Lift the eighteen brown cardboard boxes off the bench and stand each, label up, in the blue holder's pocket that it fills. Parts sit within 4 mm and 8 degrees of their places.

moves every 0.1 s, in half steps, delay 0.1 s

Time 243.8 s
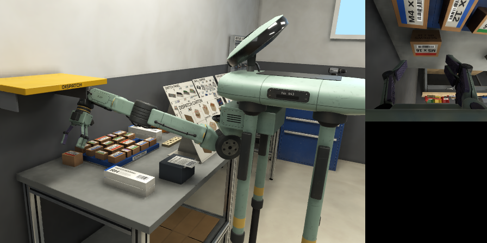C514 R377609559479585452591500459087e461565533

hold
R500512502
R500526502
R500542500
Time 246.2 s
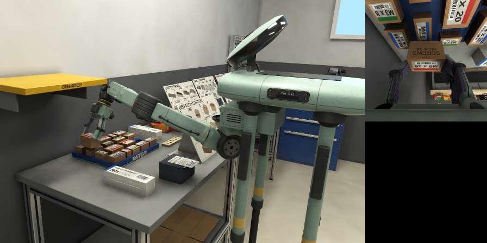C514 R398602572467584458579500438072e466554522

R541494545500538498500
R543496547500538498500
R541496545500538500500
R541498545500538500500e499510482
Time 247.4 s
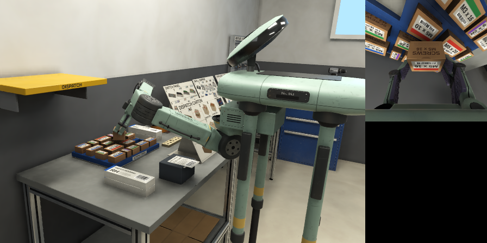C514 R425601602446584498503499400072e466557513

R545504548500538498500e483540503
R545504548500538498500
R545504546500538500500
R542502543500538500500
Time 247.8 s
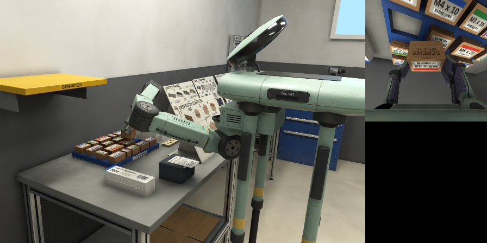C514 R436603613449585515471499404072e464563514

R540500541500538500500
R535498536500534500500
R526504526500524500500
R519512519500512500500
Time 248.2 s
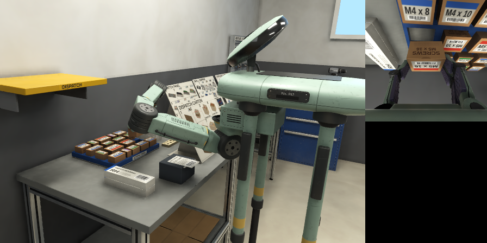C514 R442603620453585525452499412072e463565516

R511510510
R504504503
hold
hold
R500516500
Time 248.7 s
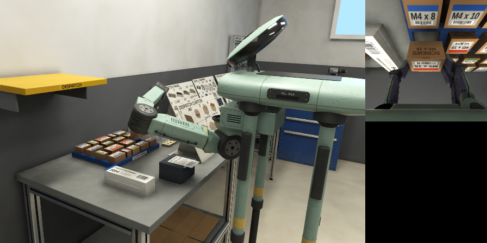C514 R443605621453585525451499413072e462566516

R500534500
R500540500
R500536498
R502532498
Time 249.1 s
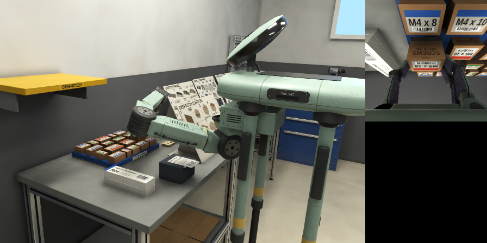C514 R443612621453585525451499413072e462569516

R502528500e494520499
R500526500
R500526500
R500516498
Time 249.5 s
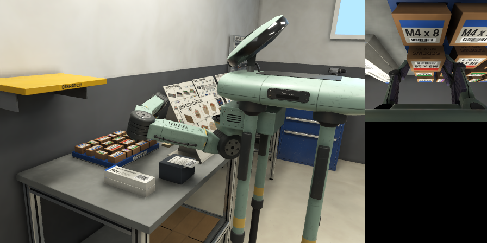C514 R443619621453585525451499413072e461573516

hold
R500500500
hold
R500502500500500500510
R500502500500500500508
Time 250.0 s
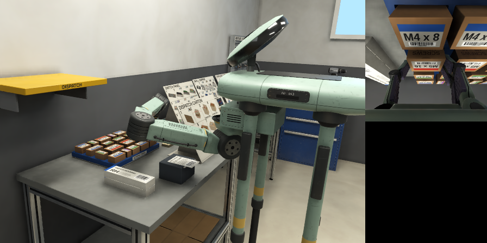C514 R444619621453585526451500413072e461573516

hold
hold
R500496500
R500484500
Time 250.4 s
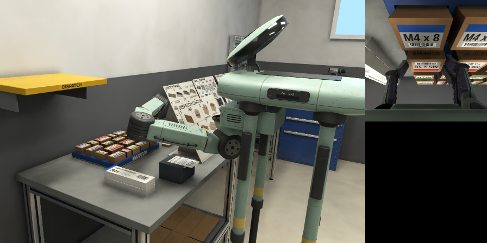C514 R444619621453585526451500413080e461573516

R500470500500500500540
R500448500
R500430500
R500422500
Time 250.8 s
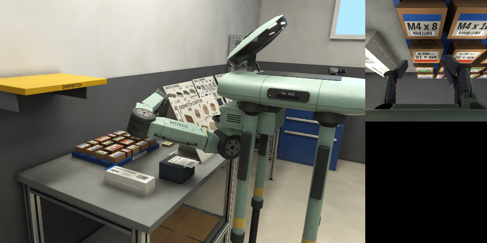C514 R444606621453585526451500413094e462568516

R500426500
R500444500
R500462502
R500484502
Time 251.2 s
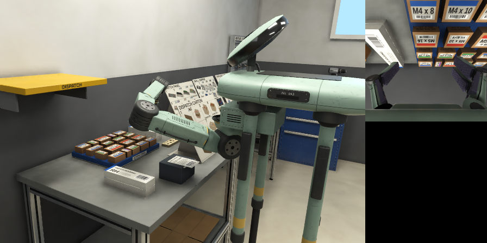C514 R444596621453585526451500413120e464562517

hold
R500500500
hold
hold
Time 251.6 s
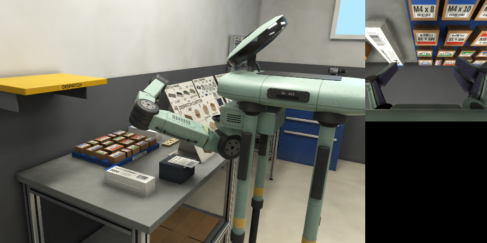C514 R444595621453585526451500413120e464561517

hold
hold
hold
hold
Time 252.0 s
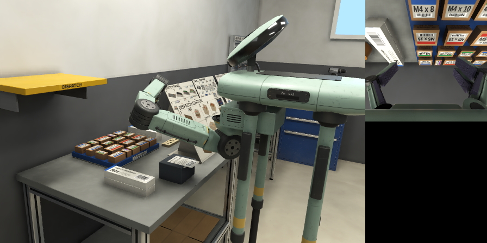C514 R444595621453585526451500413120e464561517

done
